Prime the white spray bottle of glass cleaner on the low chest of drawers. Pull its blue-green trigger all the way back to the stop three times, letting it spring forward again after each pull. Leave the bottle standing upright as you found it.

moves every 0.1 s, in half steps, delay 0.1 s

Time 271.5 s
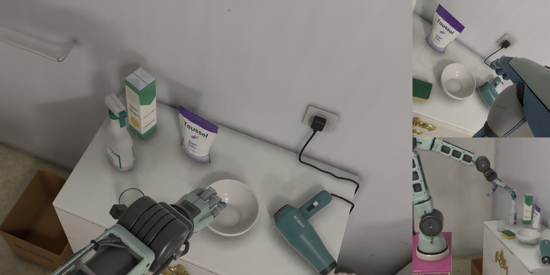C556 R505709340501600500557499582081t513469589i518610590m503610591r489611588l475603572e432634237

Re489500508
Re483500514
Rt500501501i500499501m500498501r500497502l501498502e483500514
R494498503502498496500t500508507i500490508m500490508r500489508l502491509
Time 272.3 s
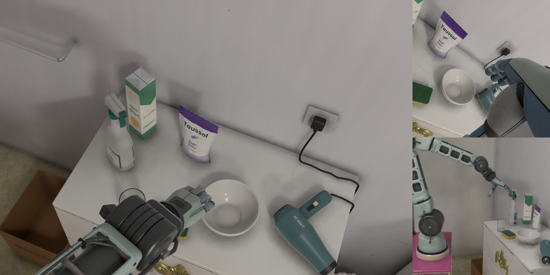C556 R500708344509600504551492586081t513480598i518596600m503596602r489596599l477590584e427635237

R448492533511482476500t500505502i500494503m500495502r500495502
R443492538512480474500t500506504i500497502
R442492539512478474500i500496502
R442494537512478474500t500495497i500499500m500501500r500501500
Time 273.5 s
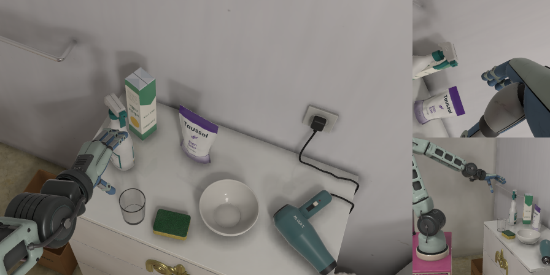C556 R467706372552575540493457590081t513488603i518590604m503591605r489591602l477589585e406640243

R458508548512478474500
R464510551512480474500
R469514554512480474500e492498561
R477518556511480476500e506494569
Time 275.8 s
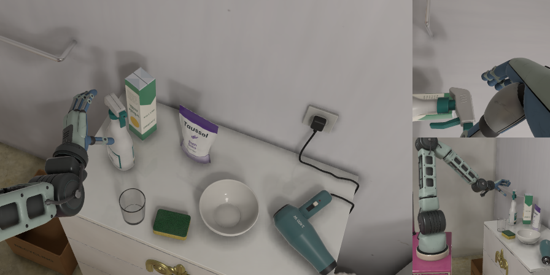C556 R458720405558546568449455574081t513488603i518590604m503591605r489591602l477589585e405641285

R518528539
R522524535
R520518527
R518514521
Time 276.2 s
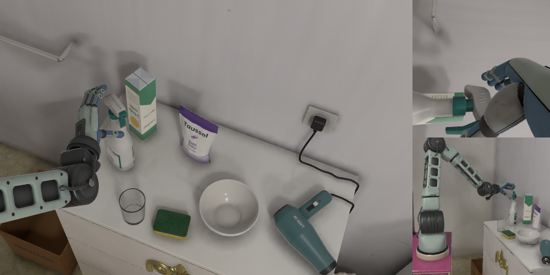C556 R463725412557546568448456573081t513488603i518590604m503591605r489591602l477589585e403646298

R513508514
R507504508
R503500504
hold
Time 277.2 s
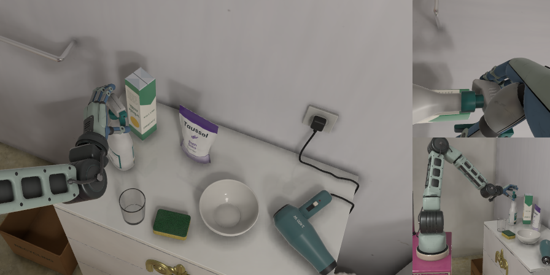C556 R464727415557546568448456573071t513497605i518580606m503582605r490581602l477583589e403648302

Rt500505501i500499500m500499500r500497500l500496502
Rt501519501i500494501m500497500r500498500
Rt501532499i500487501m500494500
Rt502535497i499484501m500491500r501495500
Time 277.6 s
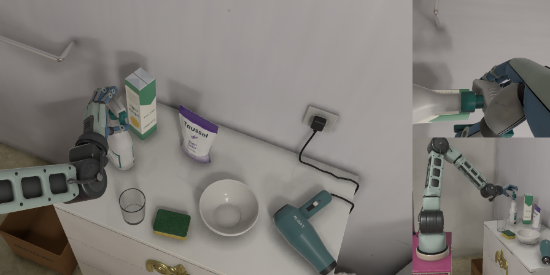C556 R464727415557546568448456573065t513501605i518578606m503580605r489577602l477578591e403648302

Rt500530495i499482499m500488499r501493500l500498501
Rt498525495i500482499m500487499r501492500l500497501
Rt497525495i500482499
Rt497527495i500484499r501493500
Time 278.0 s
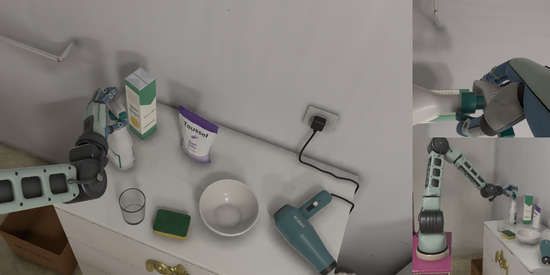C556 R464727415557546568448455573055t515508606i518574606m503577605r489574602l477575592e403648302

Rm501489499
Rt498514499i500492500m500495500r501497500
Rt501500500i500501500m500501500r500501500
Rt500499500i500502500m500502500r500502500l500502499
Rt500499500i500502500m500502500r500503500l500503499
Rt502501501i500502501m500502500r500503500l500504499
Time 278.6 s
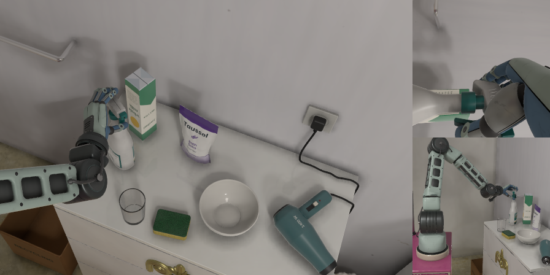C556 R465727415557546568448456573065t513502605i518577606m503580605r488576602l477575591e403647302

Rt502496500i500506500m500506500r501507500l500509496
Rt502489498i500512498m500512499r501516499
Rt501487497i499512497
Rt499491498i499509497m500504500r500507499l500505497
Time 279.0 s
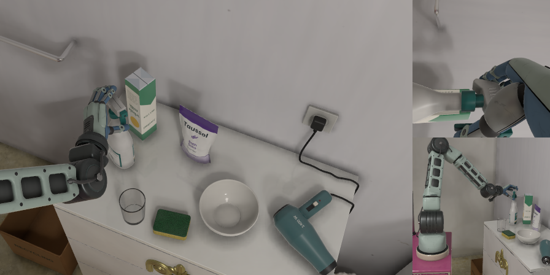C556 R464727415557546568448456573081t514494604i518588604m503589605r489589602l477583589e403648302

Rt499497499i499503498r500499500l500505497
Ri500498501r500498500
Rl499504498
Ri501498501l499504498
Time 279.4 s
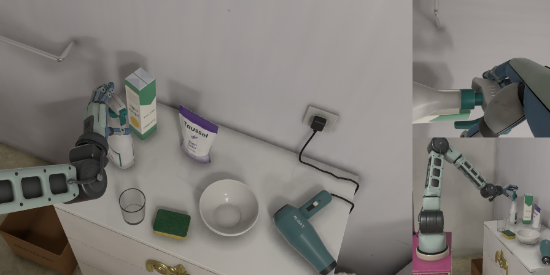C556 R464727415557546568448456573081t513488603i517591603m503591605r489591601l477585587e403648302

hold
hold
R499500502502498501500t499505501m500494500r500497501l500497502
R499502506502496501500t499509501m500490500r500493501l500493504
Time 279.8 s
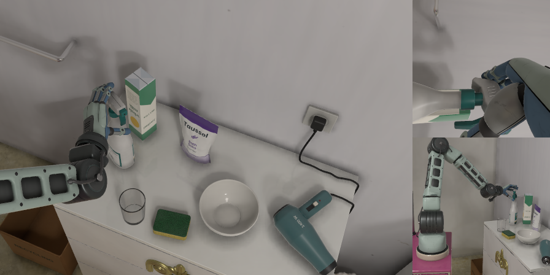C556 R464727415557546569448455573081t513488603i518591604m503591605r489591601l476589585e403648303

Rt499510501m500488500r500487501l500491505e510500507
R497498501t500514501m500488500r500488500l501490504
Rt500514500m500501500r500488500l501490503
Rt500507501i500496501m500499500r501500500l501500500
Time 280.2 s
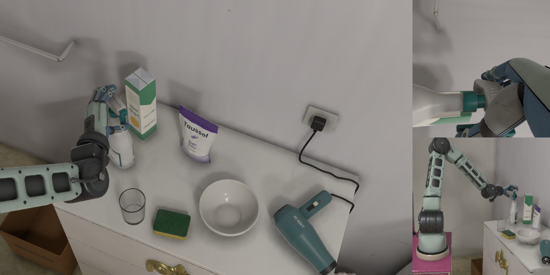C556 R464728416555546570447455572074t512499604i518590604m503581605r489579602l477577591e404648304

Rt501519500i499490503m500494500r501501500l500505498
Rt501530498i499484504m500487500r501499500
Rt502534496i499484503m500486500r501494500
Rt501531495i500482503m500484499r501492500l500500501
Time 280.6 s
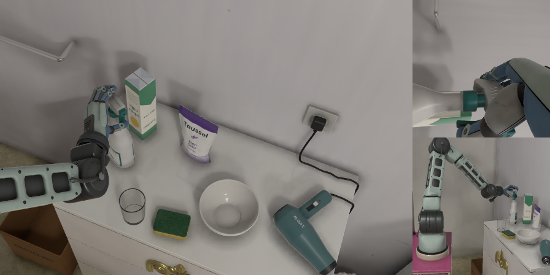C556 R464728416555546570447455572060t514509605i517583606m503580605r489580602l477580589e404648304

Rt499529493i500482501m501483498r501491500l500495502
Rt499530492i500482500m501482498l500493502
Rt499531492i500485500r501492500
Rt499532492i500490500r501492500
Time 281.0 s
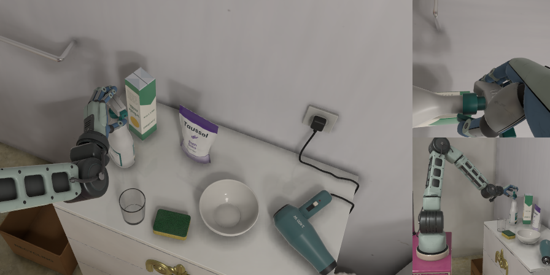C556 R464727416555546570447455572054t515509605i517575607m503577605r489576602l478573592e404648304

Rt498525495i500494500m501488499r501494500l499503499
Rt499509499i500498500m500496500r500498500l500502500
Rt500499500i500501500m500501500r500501500
Rt500498500i500502501m500502500r500502500l500503499
Rt501499500i500502501m500502500r501503500l500504499
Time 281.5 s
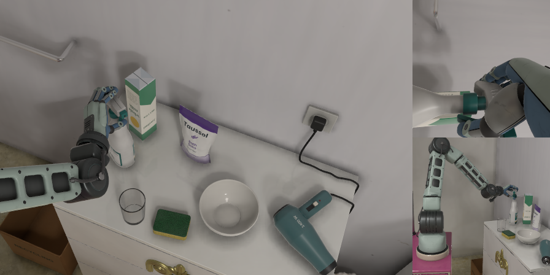C556 R464728416556546570447455572062t513504605i518578606m503579605r489578602l478573592e404648304

Rt502501500i500501500m500502500r501503500l500504499
Rt503488499i500511496m500511500r501510500l499510496
Rt503484497i499517491m500516497r501514498l499511495
Rt502485496i500519489m500509498r500510499
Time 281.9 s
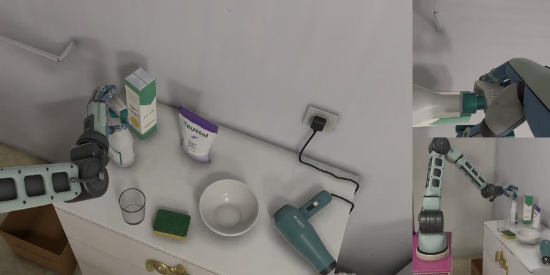C556 R464727416556546570447455572080t513494604i518586605m503587606r490586602l477581590e404648304

R501498498t499496499i500516490m500501500r500503500l500506497
Rt499502500i500502498m500497501
Rt499504501i500494504
Ri500490506r500499500
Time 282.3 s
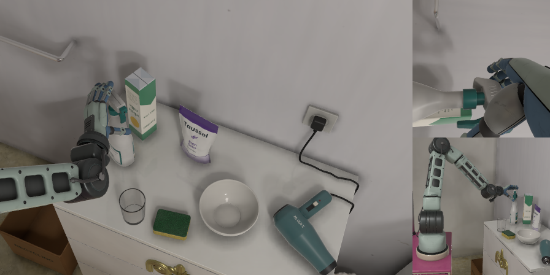C556 R464728416555546570447455572081t513487602i518602596m503592605r490592602l477588586e404648304

Ri500491505m500499500
Ri500493504
hold
hold
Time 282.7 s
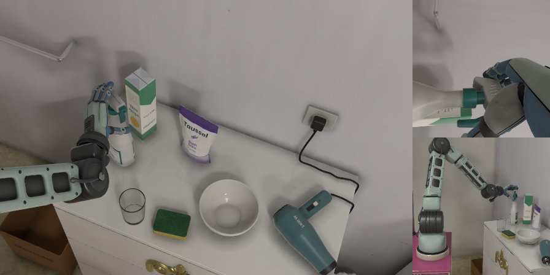C556 R464728416555546570447455572081t513489602i518591603m503591605r490591602l477588586e404648304

hold
hold
hold
hold
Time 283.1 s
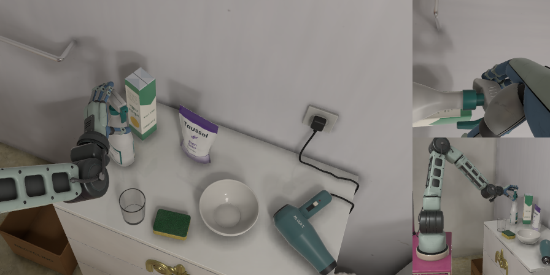C556 R464728416555546570447455572081t513489602i518590603m503591605r490591602l477588586e404648304

hold
hold
hold
R500498500i500501500r500499500l499500500
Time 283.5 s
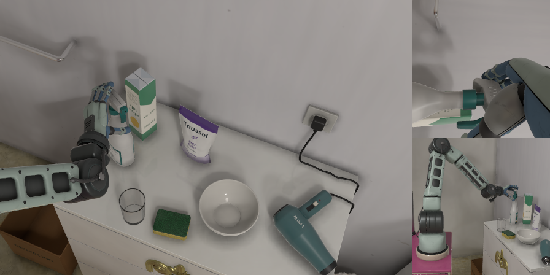C556 R464728416555546570447455572081t513489602i518590603m503591605r490591602l477588586e404648304

R501496507501496498500t500503502i500497502m500495501r500495500l500497502
R500496513499494497500i500496502
Ri500495502
R499498502t500504501i500499500m501500500
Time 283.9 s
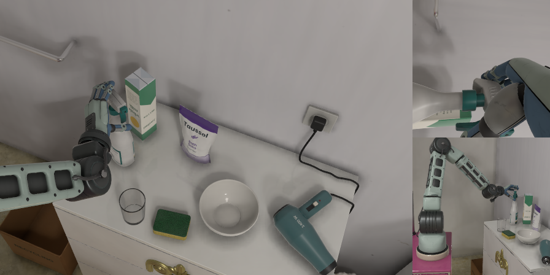C556 R464727418554545571445456571081t513491604i518588605m503587605r490586602l477585587e405648305

Rt500502501i500498501m500499500
Rt500510501i500501500m500492500r500491500l500493503
Rt499513500m500488500r500487500l500490504
Rm500488500r500487500
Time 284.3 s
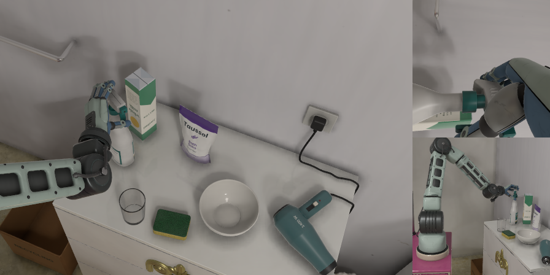C556 R464727418554545571445456571073t513498605i518587605m503580605r490578602l477579590e405648305

Rt499500500i500499500m500501500r500501500l500497501
Rt500512502i500493502m500498500l500504499
Rt501526501i500486503m500494500
Rt502537498i499483503m500491500r500497500
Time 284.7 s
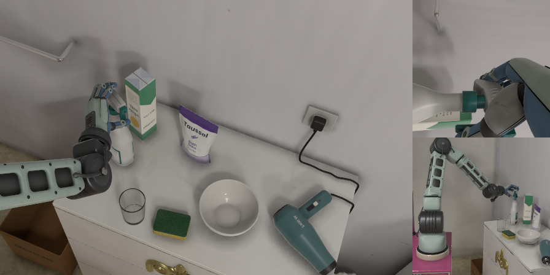C556 R464727418554545571445456571064t513504606i518582606m503579606r490579602l477580590e405648305

Rt502532497m500490499r500495501
Rt499526496i499484502m500488499r500495501l500499500
Ri500484501m501488498r500496500
Rt498525495
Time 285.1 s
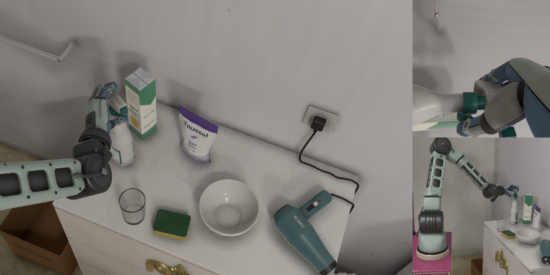C556 R464727419554545571445456571057t515508606i517578607m503577605r489576602l477579590e405648306

Rt498526495m501489499r501496500l500499501
Rt498528494i500490500m500489499r501498500
Rt499514499i500496501m500494500r500499500
Rt500500501i500501500m500499500r499500500l500501499
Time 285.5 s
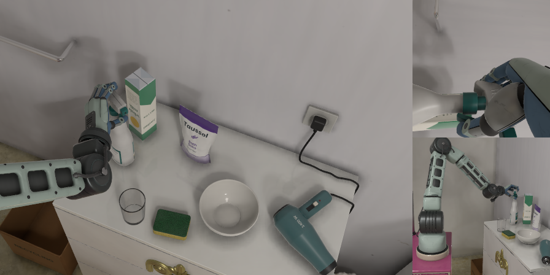C556 R464727419554545571445456571055t515508606i517576607m503576605r489575602l477578591e405648306

Rt500498501i500501501m500501500r500502500l500502499
Rt500499501i500501500m500502500r500503500l500504498
Rt502502501i500501500m500503500r500504500
Rt503497500i500507498m500511500r500512500l500507497
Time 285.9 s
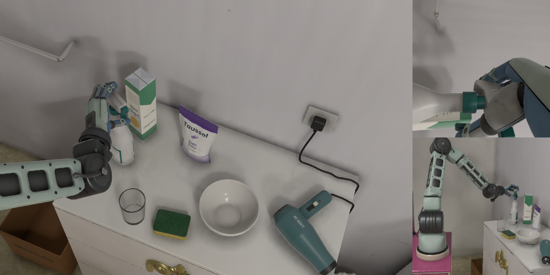C556 R464727418554545571445456571070t512499606i518582606m503580605r489579602l477581589e405648305

Rt503492498i500511495m500513499r501512499l500509495
Rt502490497i500512494r501509499
Ri500510494m500503499l500503498
Rt499496499i500503499m500499500
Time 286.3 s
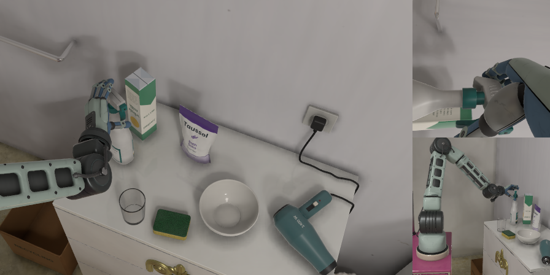C556 R464727418554545571445456571081t514490603i518595600m503593604r490591602l477587586e405648305

Ri500496503l499502499
Rt499500500i500494504
hold
hold
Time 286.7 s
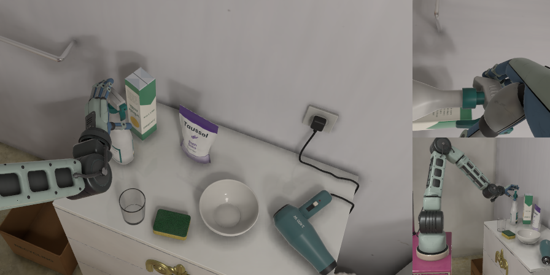C556 R464727418554545571445456571081t513489603i518591603m503591605r490591602l476589585e405648306

R494492494
R490488490
R484484483
R481478476
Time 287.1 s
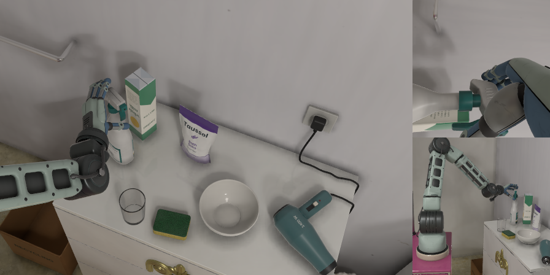C556 R462726417554545571445456571081t513489603i518590604m503591605r490591602l476589585e405646302

R475470471
R472462467
R471454462
R469448461
